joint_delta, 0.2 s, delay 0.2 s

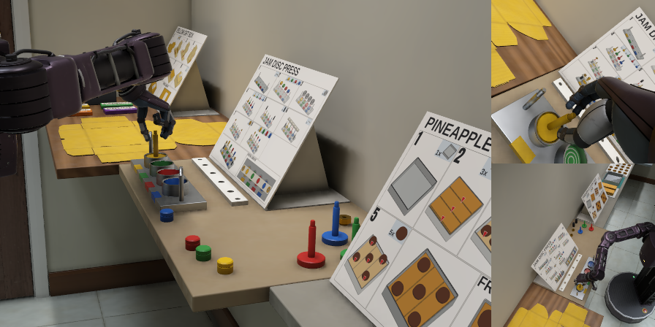R joints 96 -8 -104 65 61 -81 94, 583 124 94, 4 -4 -100, 96 -27 5, 28, tips 13 19 104, 21 60 105, 5 60 105, -8 33 50, -19 34 46. Torso joints 578. Base. Camera -443 -1050 463, 73 63 -27, 66 -75 1

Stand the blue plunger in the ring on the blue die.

R574626438659572545533499t500500500i500498500m500500501r500501504l501499502 B500500500
